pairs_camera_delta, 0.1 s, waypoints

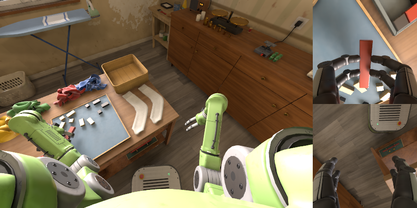R 260 136 714, 0 55 84, -100 6 -4, 126, tips 18 -74 147, 18 74 147, -18 74 147, -18 -74 147. L -528 208 687, -1 54 84, -99 -11 6, 20, tips 18 19 130, 18 -17 130, -18 -18 130, -18 18 131. Base. Camera 742, 0 -55 -84

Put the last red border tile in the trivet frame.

R: position x=+0 y=+0 z=+0 rotation rx=+0.1 ry=-0.1 rz=+0.0 | L: position x=-18 y=+61 z=-40 rotation rx=-0.7 ry=-9.2 rz=-14.0 grip=-15 thumb thumb_x=+0 thumb_y=-3 thumb_z=-1 index index_x=+0 index_y=+8 index_z=-4 middle middle_x=+0 middle_y=+8 middle_z=-4 ring ring_x=+0 ring_y=-10 ring_z=-5 | base forward=+0 left=+0 turn_left=-0.1
